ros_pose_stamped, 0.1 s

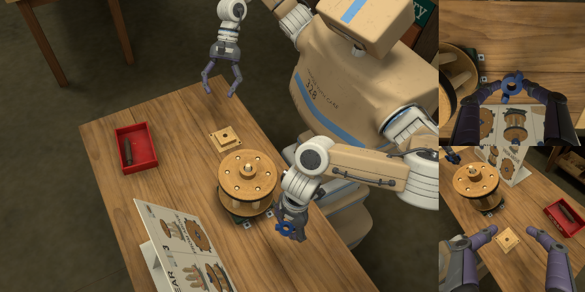R 385 -160 244, 43 48 -77, 75 -67 0, 50, tips 0 -33 146, 0 33 146. L 407 274 139, 1 0 -100, -5 100 0, 31, tips 0 24 145, 0 -24 146. Base. Camera 719 543 1044, -25 -53 -81, -89 45 -2
right_pose: {position: {x: 0.3850, y: -0.1605, z: 0.2439}, orientation: {x: -0.858, y: -0.384, z: -0.311, w: 0.140}}
right_gripper: {position: 0.0499}
right_thumb: {thumb_x: 0.0000, thumb_y: -0.0332, thumb_z: 0.1458}
right_index: {index_x: 0.0000, index_y: 0.0332, index_z: 0.1465}
left_pose: {position: {x: 0.4073, y: 0.2738, z: 0.1393}, orientation: {x: -0.026, y: 1.000, z: 0.001, w: 0.003}}
left_gripper: {position: 0.0308}
left_thumb: {thumb_x: 0.0000, thumb_y: 0.0237, thumb_z: 0.1452}
left_index: {index_x: 0.0000, index_y: -0.0237, index_z: 0.1455}
base: {forward: 0.0000, left: 0.0000, turn_left: 0.000}

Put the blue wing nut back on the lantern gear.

right_pose: {position: {x: 0.3852, y: -0.1604, z: 0.2437}, orientation: {x: -0.858, y: -0.384, z: -0.311, w: 0.140}}
right_gripper: {position: 0.0500}
right_index: {index_x: 0.0000, index_y: 0.0333, index_z: 0.1464}
left_pose: {position: {x: 0.4082, y: 0.2659, z: 0.1901}, orientation: {x: -0.170, y: 0.986, z: 0.001, w: 0.003}}
left_gripper: {position: 0.0161}
left_thumb: {thumb_x: 0.0000, thumb_y: -0.0013, thumb_z: 0.1351}
left_index: {index_x: 0.0000, index_y: 0.0113, index_z: 0.1295}
